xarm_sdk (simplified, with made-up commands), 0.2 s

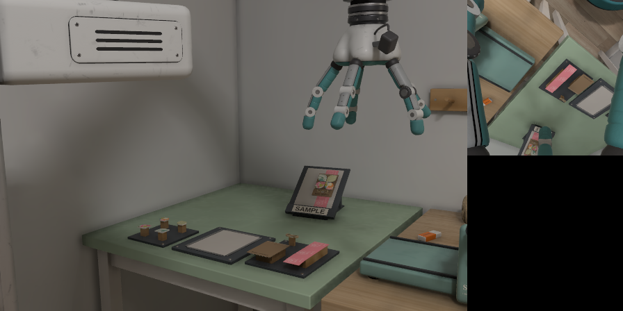R 502 -79 318, 0 0 -100, 0 100 0, 158, tips 0 -90 147, 108 -35 134, 53 73 147, -53 73 147, -108 -35 134. Base. Camera -152 -584 404, 60 78 -17, 79 -61 -2
arm.set_servo_cartesian([502.5, -78.6, 317.8, -179.9, -0.1, -180.0])
arm.set_gripper_position(850)
arm.move_thumb(0.0, -90.1, 146.6)
arm.move_index(108.0, -34.9, 133.7)
arm.move_middle(52.8, 72.8, 146.7)
arm.move_ring(-52.8, 72.8, 146.7)
arm.move_little(-108.0, -34.9, 133.7)
base.move(0.0, 0.0, 0.0)

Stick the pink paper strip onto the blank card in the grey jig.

arm.set_servo_cartesian([502.5, -78.4, 317.8, -179.9, -0.1, -180.0])
arm.move_thumb(0.0, -89.8, 146.7)
arm.move_index(111.8, -36.9, 129.9)
arm.move_little(-111.8, -36.9, 129.9)
base.move(-0.1, -0.2, 0.0)
